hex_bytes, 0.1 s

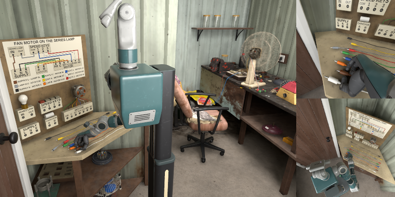R -408 723 1062, -30 86 -41, -81 0 59, 10, tips 18 29 106, 18 64 108, 6 44 74, -10 40 66, -21 39 60. Base. Camera 1520, 0 35 94, 100 0 0

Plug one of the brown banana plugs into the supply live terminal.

800800800800800800F8880080D8008077F37FE800800800800800800800800800800800800
